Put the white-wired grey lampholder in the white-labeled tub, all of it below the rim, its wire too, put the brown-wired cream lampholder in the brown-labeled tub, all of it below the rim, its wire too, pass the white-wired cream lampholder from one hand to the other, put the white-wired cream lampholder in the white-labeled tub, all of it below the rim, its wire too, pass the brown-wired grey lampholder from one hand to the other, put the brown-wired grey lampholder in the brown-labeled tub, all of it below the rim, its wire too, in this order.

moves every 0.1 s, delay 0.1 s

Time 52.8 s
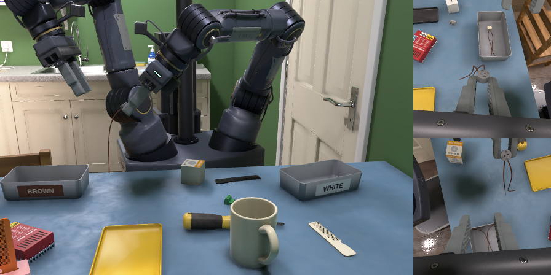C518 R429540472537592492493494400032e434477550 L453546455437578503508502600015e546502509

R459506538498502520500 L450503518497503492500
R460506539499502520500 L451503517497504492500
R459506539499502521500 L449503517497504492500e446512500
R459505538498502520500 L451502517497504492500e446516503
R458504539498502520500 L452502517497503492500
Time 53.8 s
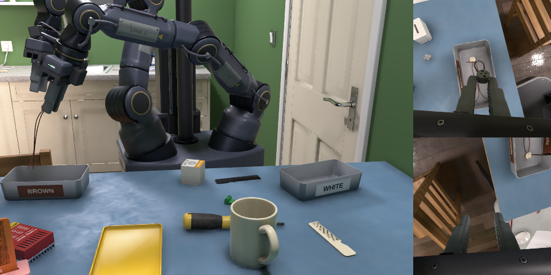C518 R390545507474596486493483402032e460484573 L413549469457590503519506598015e499514513

R495500506500500504500
hold
L500499501
hold
hold
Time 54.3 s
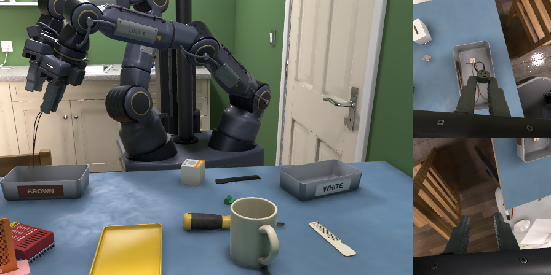C518 R387545510469594486494483402032e461485573 L413549468457590503519506598015e499514513

hold
hold
hold
hold
hold
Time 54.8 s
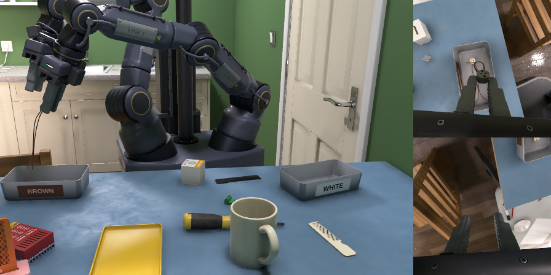C518 R387545510469594486494483402032e461485573 L413549468457590503519506598015e499514513

hold
L501511502
L502524502500500499500
L504536500501500498500
L506543499502500498500
